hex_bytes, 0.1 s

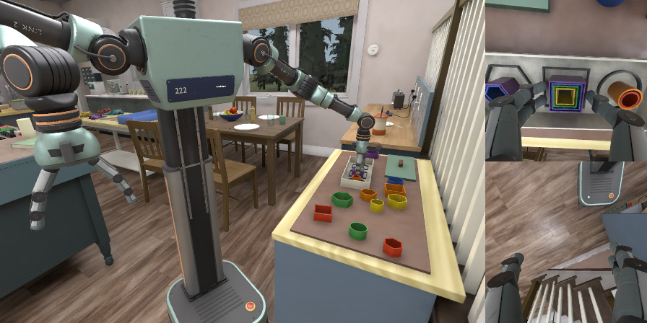R -298 225 385, 0 100 0, 83 0 56, 126, tips 0 -75 146, 12 74 147, -12 74 147. L 541 488 1082, 0 100 -1, -50 -1 -87, 59, tips 0 39 146, 12 -37 147, -12 -37 147. Base. Camera 534, -2 36 93, 100 5 0

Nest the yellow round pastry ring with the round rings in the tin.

80080080080080080000080080080080080080080080080082486E77D80D7FC894814800800800800800800800800800800800800
